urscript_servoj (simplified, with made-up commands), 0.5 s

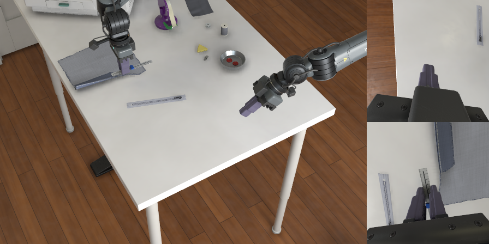R joints 20 19 3 63 -72 -73 -92, 484 -351 69, 0 1 -100, -44 -90 0, 13. L joints -6 30 -33 102 -19 -32 24, 421 106 95, 53 -44 -72, -64 -77 0, 0. Torso joints 786. Base. Camera 1391 640 1363, -50 -40 -77, -61 79 -2
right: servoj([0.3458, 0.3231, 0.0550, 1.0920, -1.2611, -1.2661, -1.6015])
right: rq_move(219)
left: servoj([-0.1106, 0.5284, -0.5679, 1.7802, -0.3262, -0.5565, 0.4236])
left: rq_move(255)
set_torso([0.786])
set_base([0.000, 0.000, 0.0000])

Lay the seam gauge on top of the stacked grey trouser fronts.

right: servoj([0.4312, 0.5158, -0.0345, 0.8151, -1.0838, -1.0139, -1.9275])
right: rq_move(231)
left: rq_move(254)
set_base([0.000, 0.000, 0.0002])
